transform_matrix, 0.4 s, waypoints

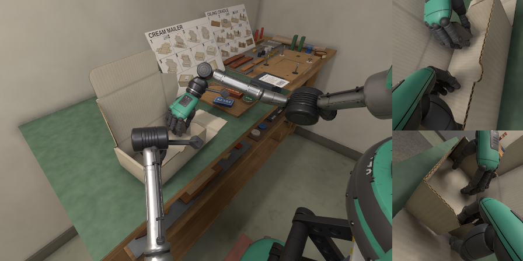R 580 -100 17, 13 6 -99, 4 100 7, 12, tips 14 36 123, 21 64 125, 4 63 125, -13 62 121, -27 64 109. L 548 55 18, 12 9 -99, -69 72 -2, 68, tips 15 -4 124, 21 -86 126, 4 -88 125, -12 -89 121, -28 -91 108. Base. Camera 213 290 477, 47 -60 -65, -79 -61 -1
right matrix: -0.991 0.045 0.125 0.580 0.053 0.997 0.062 -0.100 -0.122 0.068 -0.990 0.017; gripper: 0.012; thumb: 0.014 0.036 0.123; index: 0.021 0.064 0.125; middle: 0.004 0.063 0.125; ring: -0.013 0.062 0.121; little: -0.027 0.064 0.109
left matrix: -0.708 -0.695 0.123 0.548 -0.689 0.719 0.093 0.055 -0.154 -0.019 -0.988 0.018; gripper: 0.068; thumb: 0.015 -0.004 0.124; index: 0.021 -0.086 0.126; middle: 0.004 -0.088 0.125; ring: -0.012 -0.089 0.121; little: -0.028 -0.091 0.108
base: 0.000 0.000 0.000

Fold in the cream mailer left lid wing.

right matrix: -0.992 0.043 0.119 0.583 0.050 0.997 0.053 -0.104 -0.116 0.059 -0.992 0.040; gripper: 0.030; thumb: 0.015 0.023 0.125; index: 0.021 0.069 0.126; middle: 0.004 0.070 0.125; ring: -0.013 0.070 0.121; little: -0.027 0.072 0.109
left matrix: -0.713 -0.694 0.105 0.548 -0.686 0.720 0.103 0.056 -0.147 0.002 -0.989 -0.003; thumb: 0.018 -0.009 0.126; index: 0.024 -0.095 0.125
